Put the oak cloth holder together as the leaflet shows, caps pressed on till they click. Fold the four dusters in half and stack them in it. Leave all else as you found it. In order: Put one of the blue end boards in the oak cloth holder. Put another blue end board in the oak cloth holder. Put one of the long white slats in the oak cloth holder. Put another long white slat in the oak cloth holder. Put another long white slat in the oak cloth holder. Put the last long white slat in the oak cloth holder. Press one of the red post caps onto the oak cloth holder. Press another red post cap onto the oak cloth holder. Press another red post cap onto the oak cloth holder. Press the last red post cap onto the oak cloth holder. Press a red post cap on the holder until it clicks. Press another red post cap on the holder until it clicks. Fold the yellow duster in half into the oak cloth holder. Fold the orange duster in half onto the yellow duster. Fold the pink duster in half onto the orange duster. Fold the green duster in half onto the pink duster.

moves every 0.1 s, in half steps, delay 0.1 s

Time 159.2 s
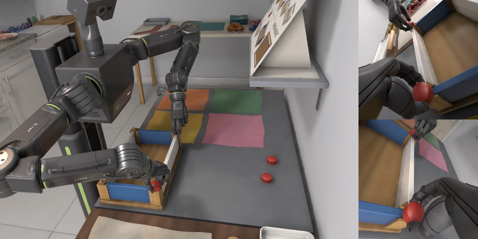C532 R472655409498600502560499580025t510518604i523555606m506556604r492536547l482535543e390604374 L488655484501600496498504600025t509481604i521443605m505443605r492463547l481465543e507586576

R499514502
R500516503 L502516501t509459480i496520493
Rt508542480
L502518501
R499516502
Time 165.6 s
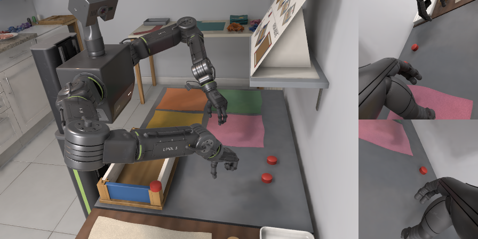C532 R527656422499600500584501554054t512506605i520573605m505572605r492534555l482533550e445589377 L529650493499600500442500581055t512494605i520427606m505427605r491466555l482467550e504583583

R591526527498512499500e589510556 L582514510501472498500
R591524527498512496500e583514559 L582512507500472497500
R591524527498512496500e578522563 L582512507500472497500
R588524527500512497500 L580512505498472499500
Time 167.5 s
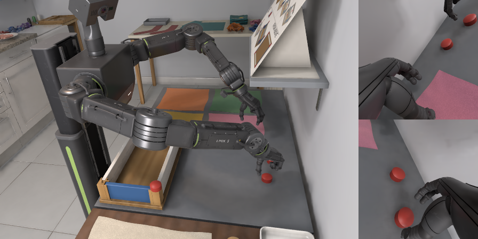C532 R565666432499600500592501539054t512506605i520573605m505572605r492534555l482533550e476598402 L563656496500600500415500553055t512494605i520427606m505427605r491466555l482467550e509588572

R497498500
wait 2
R497504500
R497508500
R497516500
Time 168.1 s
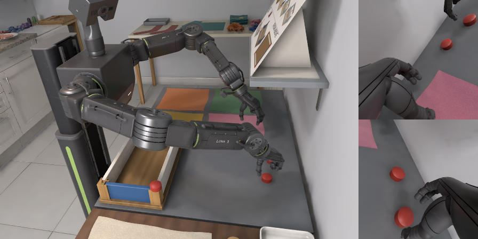C532 R565667432499600500592501539054t512506605i520573605m505572605r492534555l482533550e476598402 L562656496500600500415500553055t512494605i520427606m505427605r491466555l482467550e509588572

R497520503
R497524503
R497524503500500497500
R497522500
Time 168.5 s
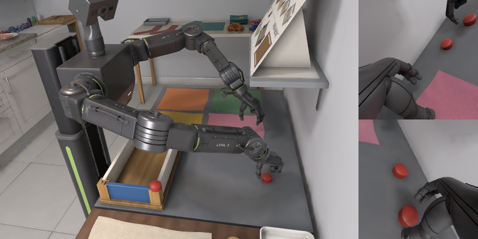C532 R565670432499600500592501540054t512506605i520573605m505572605r492534555l482533550e476601402 L562656496500600500415500553055t512494605i520427606m505427605r491466555l482467550e509588572

R497520500
R497514500
R497508500
R497504500
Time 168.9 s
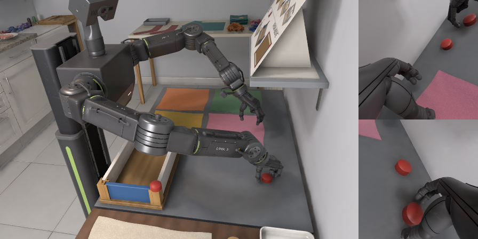C532 R565674432500600500592500539054t512506605i520573605m505572605r492534555l482533550e477603403 L562656496500600500415500553055t512494605i520427606m505427605r491466555l482467550e509588572

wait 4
R496498502
hold
R496498502
hold
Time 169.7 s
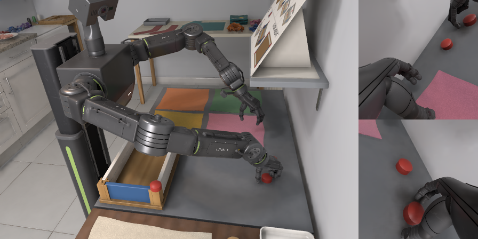C532 R565675432501600500592500539054t512506605i520573605m505572605r492534555l482533550e477604403 L562656496500600500415500553055t512494605i520427606m505427605r491466555l482467550e509588572

hold
Rt500504500i500495500m500495500
hold
Ri500495500m500495500
Rt500503500i500495500m500495500
Rt500504500i500495500m500495500
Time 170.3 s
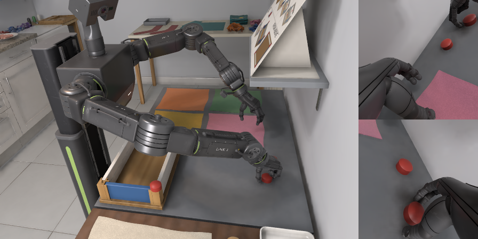C532 R565675432501600500592500539045t512509605i520568605m505567605r492534555l482533550e477603403 L562656496500600500415500553055t512494605i520427606m505427605r491466555l482467550e509588572

Ri500495500m500495500
Rt500504500i500495500m500495500
Rt500504500i500495500m500495500
Rt500504500i500495500m500495500
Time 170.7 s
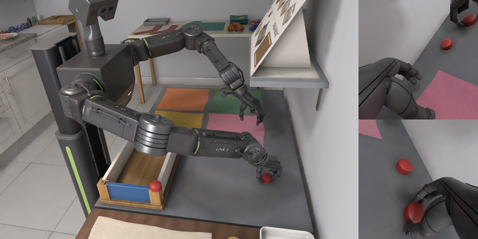C532 R565675432501600500592500539035t512514605i520561605m505561605r492534555l482533550e477603403 L562656496500600500415500553055t512494605i520427606m505427605r491466555l482467550e509588572

Rt500505500i500495500m500495500
Rt500500499i500494500m500501500
Rt500505499i499498499m500499499
Rt501512497i499496498m500495498r500500499l500501499
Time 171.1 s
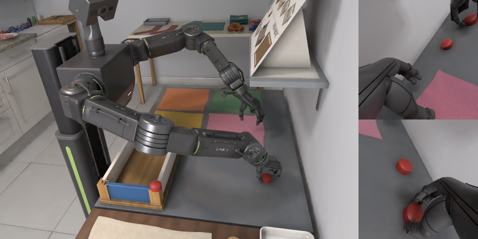C532 R565675432500600500592500539031t512514605i521557606m505559605r492534555l482533550e477603403 L562656496500600500415500553055t512494605i520427606m505427605r491466555l482467550e509588572

Rt502519496i499494498m500492498r500500497l500500498
Rt502514498i499494499m500494499
Rt501513498m500494498l501500498
Rr500500498l501500498
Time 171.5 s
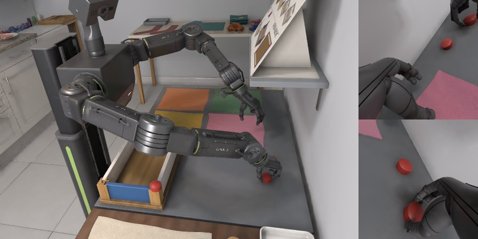C532 R565675432501600500592500539028t513517604i520558605m505558605r492534553l482533548e477603403 L562656496500600500415500553055t512494605i520427606m505427605r491466555l482467550e509588572

Ri499493498r500500498
Rt501514497r500500498l500500498
Ri499493498r500500498l500500498
R497488500t501515497m500494498r500500498e505494504 L500500497
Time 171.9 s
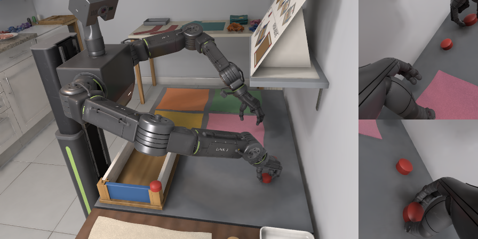C532 R565675432501600500592500539028t513517604i520558605m505558605r492534551l483533546e477603403 L562656496500600500415500553055t512494605i520427606m505427605r491466555l482467550e509588572

R497472500m500493498r500500498l500500498e500480500 L504500488
R489452501500498500500i499492498r500501498 L509502476
R477434500500496500500t501516496l500501499 L513506467
R456434498500492500500 L515508458
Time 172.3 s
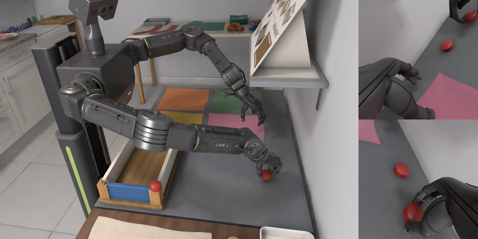C532 R564671432501600500592500540028t513517604i520558605m505558605r492534548l482533544e476600402 L564656494500600500415500553055t512494605i520427606m505427605r491466555l482467550e510588570

R431448496500490500500t501518496i499491498m499492497r499501499 L518508455500500500500
R413464497502486501500l500501499e444462442 L519508454
R404472495502484501500 L516508454e508512445
R403476496502482501500m500492497r500501499 L515510456e508512442
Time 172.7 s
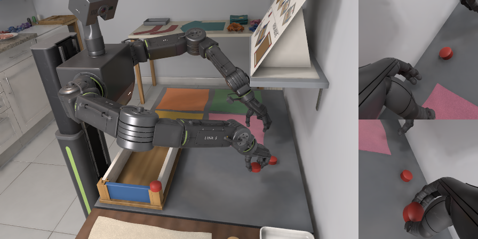C532 R552661431501600500589499546028t513517604i520558605m505558605r491535547l482534543e469592393 L567658485499600500415499553055t512494605i520427606m505427605r491466555l482467550e512590561

R403476496500482503500 L514508454
R403478496500482503500 L512510453
R403478496500482503500 L512512453
R403478496500482503500 L511512455
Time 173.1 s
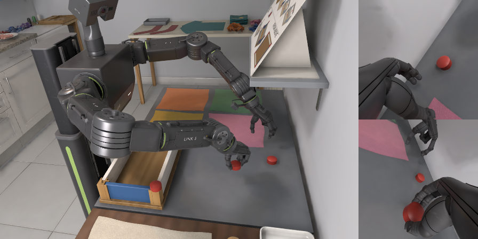C532 R535657430501600500583499555028t513517604i520557605m505558605r492536547l482535543e456588383 L570660476499600500415499553055t512494605i520427606m505427605r491466555l482467550e513592552

R403476496502482501500e429498464 L511512455
R403478496502482501500e427500467 L509512453
R403478496499484502500e424504470 L509512453
R403478496499484502500e423510474 L509512453
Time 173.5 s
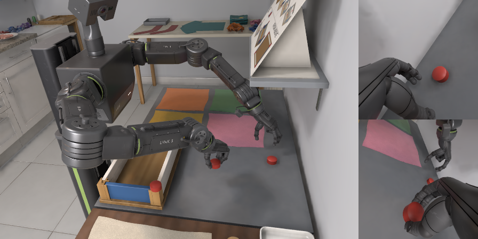C532 R520653430501600500578499563028t513517604i520557605m505558605r492536547l482535543e442587376 L572662469499600500415499553055t512494605i520427606m505427605r491466555l482467550e512596542

R403478496500484503500e421514477 L509512456
R409478499500484503500e421516480 L508510458
R419482499500484503500e432516486 L507508462
R433484500502486501500 L507508469
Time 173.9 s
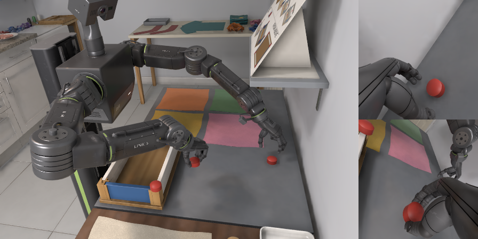C532 R501649429501600500571499571028t513517604i520557605m505558605r492536547l482535543e427589371 L574665459499600500415499553055t512494605i520427606m505427605r491466555l482467550e510601531

R450488501502490501500 L505506478e484528462
R469492501 L502504488
R483496502499498502500
Rt500517496
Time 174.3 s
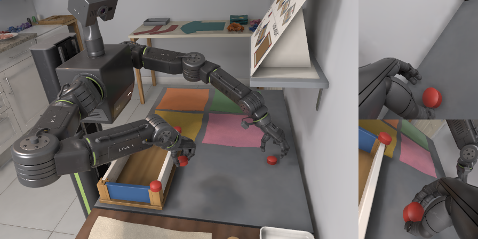C532 R493647428501600501567499574028t513517604i520557605m505558605r492536547l482535543e417593370 L575666455500600500415500553055t512494605i520427606m505427605r491466555l482467550e508605524

hold
hold
hold
hold
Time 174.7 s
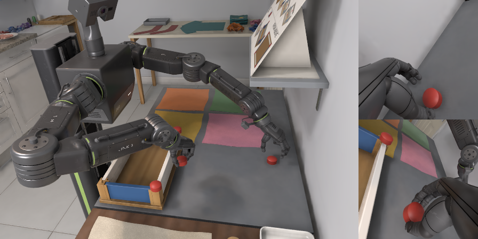C532 R493647428500600500567500574028t512517604i520557605m505558605r492536547l482535543e417593370 L575666455500600500415500553055t512494605i520427606m505427605r491466555l482467550e508605524

R500498503
hold
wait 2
L497502503
L497508503
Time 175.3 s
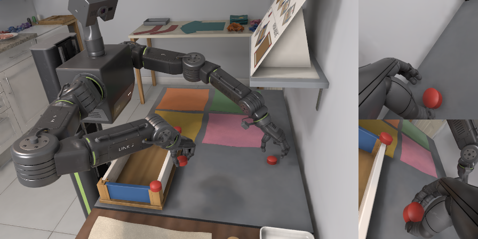C532 R493647428500600500567500574028t512517604i520557605m505558605r492536547l482535543e417593370 L575666455500600500415500553055t512494605i520427606m505427605r491466555l482467550e508605524

L497514503e493522492
L497520503e492526491
R499500502 L496522505500498500500e492526494
L496524505e493524489
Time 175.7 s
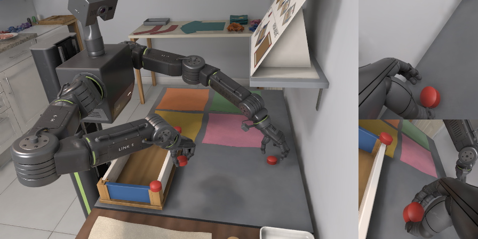C532 R493647428500600500567500574028t512517604i520557605m505558605r492536547l482535543e417592370 L576669455500600500415500553055t512494605i520427606m505427605r491466555l482467550e507608523

L496520502e492522488
L496518502e492520488
L496512502
L497510503
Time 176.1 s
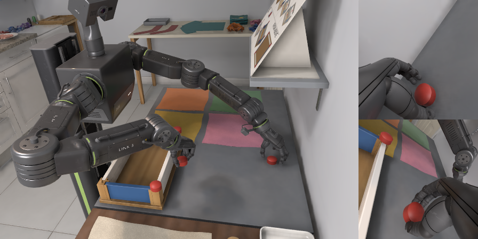C532 R493647428500600500567500574028t512517604i520557605m505558605r492536547l482535543e417593370 L575673455500600500415500552055t512494605i520427606m505427605r491466555l482467550e506612522

L497504503
hold
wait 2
Lt500496500i500502500m500505500
Rt502517496
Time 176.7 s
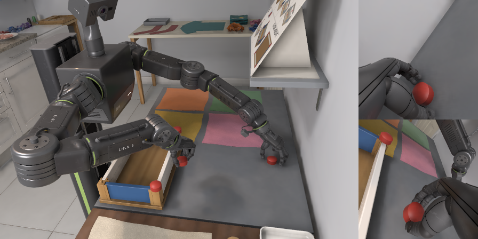C532 R493647428500600500567500574028t512517604i520557605m505558605r492536547l482535543e417593370 L575674455500600500415500552055t512494605i520427606m505427605r491466555l482467550e506613521

Lm500505500
Lt500497500i500502500m500505500
Lt500496500m500505500
Li500503500m500505500
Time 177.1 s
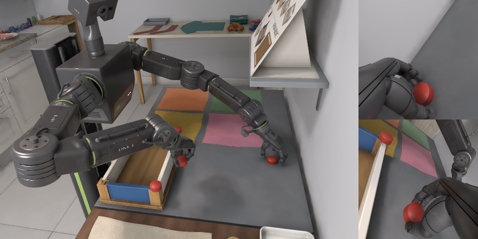C532 R493647428500600500567500574028t512517604i520557605m505558605r492536547l482535543e417593370 L575674455500600500415500552047t512490605i520429606m505433606r491466555l482467550e506613521

Lt500496500m500505500
Lt500496500i500503500m500506500
Lt500496500i500504500m500506500
Lt500496500i500505500m500506500
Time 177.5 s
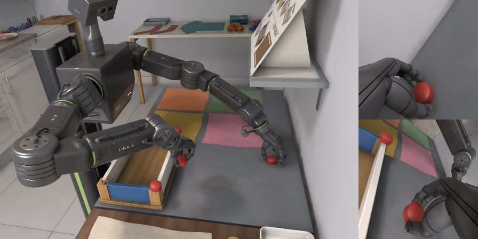C532 R493647428500600500567500574028t512517604i520557605m505558605r492536547l482535543e417593370 L575674455500600500415500552038t512486605i520432606m505439606r491466555l482467550e506613521

Lt500500499i500506500m500501500
Li500506499m500500499
Li500507499
Li500507499
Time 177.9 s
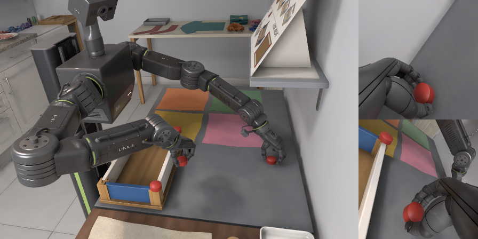C532 R493647428500600500567500574028t512517604i520557605m505558605r492536547l482535543e417593370 L575674455500600500415500552034t513486604i520438606m505441606r491466555l482467550e506613521

hold
Lt500496500i500500499m500502500
Lt501488499i500502500m500505499r500500498l500500499
Lt502481497i499505499m500508498l500500498
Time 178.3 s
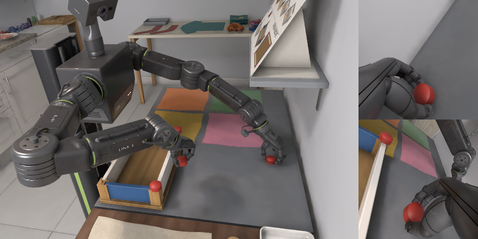C532 R493647428500600500567500574028t512517604i520557605m505558605r492536547l482535543e417593370 L575674455500600500415500552032t512487604i520443605m505441605r491466555l482467550e506613521

Lt502481496i499508498m500508497r500500497
Lt501487498i499508498m500507498l501500498
Lt501488498r500500498l501500498
Lr500500498
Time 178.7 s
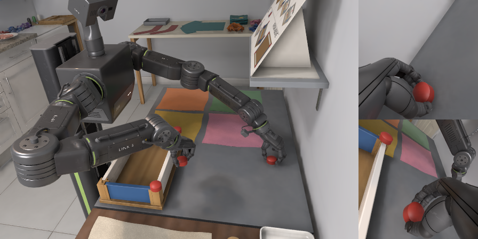C532 R493647428500600500567500574028t512517604i520557605m505558605r492536547l482535543e417593370 L575674455500600500415500552029t513483604i520442605m505442605r491466553l482467548e506613521

Lr500500498l500500498
hold
L497488503r500500498l500500498
L497472503
L491452508500502500500e515484530
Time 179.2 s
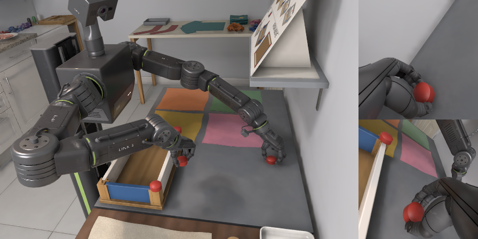C532 R493647428500600500567500574028t512517604i520557605m505558605r492536547l482535543e417593370 L575674455500600500415500552029t513484604i520442605m505443605r492467550l482467545e506613521

L477434515500506500500r500499498l500499499
L461434530500512500500t501486497
L442448543500518500500t501484496i499508498m500507497
L426466554502524501500t501482496i499509498m500508497r500499499l500499499
